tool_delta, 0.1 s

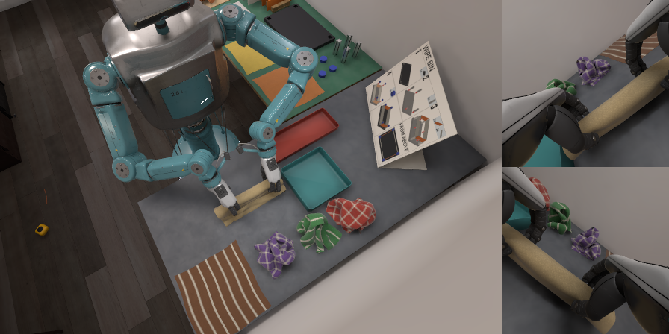R -112 963 324, 10 99 6, 49 0 -87, 29, tips 16 25 124, 21 70 126, 4 70 125. L 20 964 398, -11 99 -6, -50 0 87, 28, tips 16 -27 124, 22 -70 125, 4 -70 125. Base. Camera 1781, -4 90 44, 100 5 0

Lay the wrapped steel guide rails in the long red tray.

R501494487500500500485t503529490i499479494m500490497 L504505488500500500485t502473490i499520494m499509497 B500500500
